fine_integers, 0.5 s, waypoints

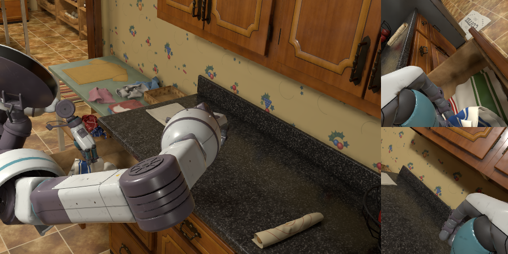R 690 -233 1209, 29 13 -95, 86 39 32, 27, tips 21 34 153, 29 82 154, 6 81 155. L 530 394 862, 23 9 -97, -18 98 5, 0, tips 22 -43 154, 34 -64 154, 10 -64 156. Base. Camera -179 -1171 1957, 56 68 -47, 79 -60 6
68960,-23306,120922,15909,24700,3994,2679,2120,3430,15287,2945,8157,15408,579,8142,15450,52981,39372,86243,-2588,28895,987,0,2209,-4338,15356,3360,-6375,15388,1005,-6369,15596,0,0,0

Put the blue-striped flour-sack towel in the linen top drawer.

68920,-23309,120952,15907,24703,4005,2677,2117,3441,15287,2947,8152,15410,584,8209,15461,53235,33890,83508,-1792,29179,1492,0,2559,-7743,13896,2863,-4541,14498,741,-4975,14831,8,2,0
